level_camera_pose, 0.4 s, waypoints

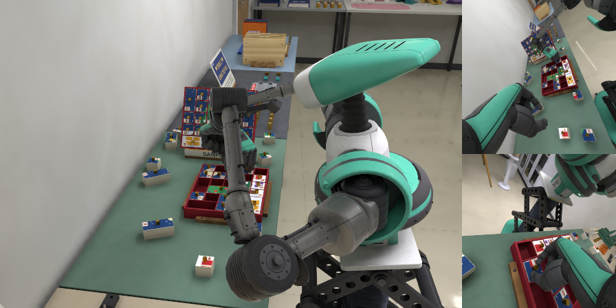R 57 773 1380, 1 100 0, 55 -1 -83, 8, tips 16 31 124, 15 63 125, 6 44 68, -10 41 60, -22 40 55. L -12 506 927, 0 100 -1, 22 -1 -98, 10, tips 15 -29 124, 15 -65 126, 6 -44 74, -10 -40 66, -22 -39 60. Base. Camera 826, 0 46 89, 100 0 0
R514693595501600500555499417008t500500500i500500500m500500500r500500500l500500500 L497626482500600499522499402010t500500500i500500500m500500500r500500500l500500500 B500500500

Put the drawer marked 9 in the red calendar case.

R514692595501600500555499417009t499499500i500501500m500499503r500500503l500500503 L497626482500600499522499402009r500500499
